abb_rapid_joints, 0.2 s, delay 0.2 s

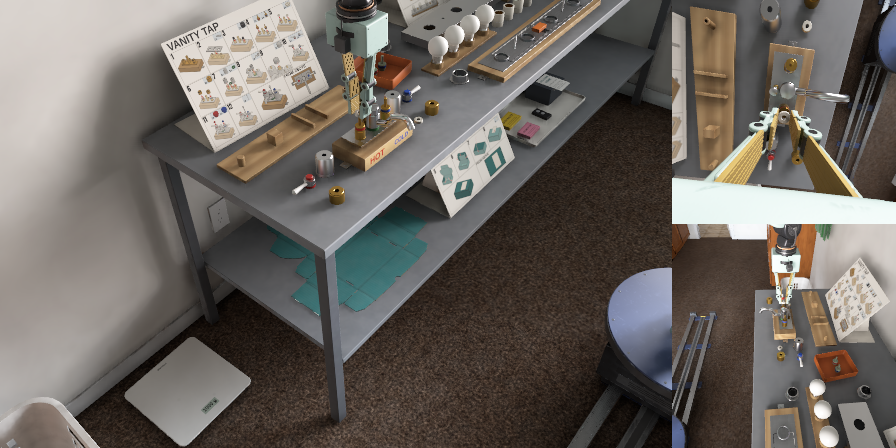R joints -31 53 73 0 54 -59, 847 490 950, 0 0 -100, -100 0 0, 23. Torso joints 151. Base. Camera -37 1519 1842, 50 -52 -69, -75 -66 -5
MoveAbsJ [-31.0,53.4,73.0,0.0,53.8,-58.9], vmax, fine, tool0;
g_MoveTo 22.6;
Set_torso [151.4];
Set_base [0.0,0.0,0.0];

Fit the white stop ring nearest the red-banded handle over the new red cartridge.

MoveAbsJ [-31.0,53.8,73.2,0.1,53.1,-58.9], vmax, fine, tool0;
g_MoveTo 18.0;
Set_base [0.0,0.1,0.0];
